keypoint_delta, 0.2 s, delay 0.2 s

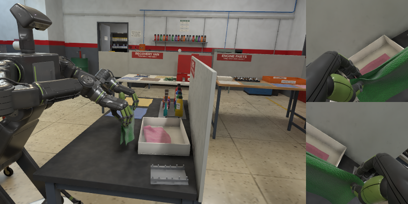R -111 310 824, 27 96 8, 96 -26 -4, 1, tips 18 45 121, 21 62 126, 3 60 126, -12 53 122, -27 55 109. L -105 311 1034, 26 96 -11, -96 27 4, 3, tips 17 -44 121, 20 -62 126, 3 -61 126, -13 -55 122, -27 -57 109. Base. Camera 481, 1 25 97, 100 -4 0

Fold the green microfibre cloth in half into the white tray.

R551502532520495499511496500t501521490i499480492m501490496r500501500l500500500 L550503533522494500512494501t502479489i500516494m501509496r500500500l500500500 B500500500
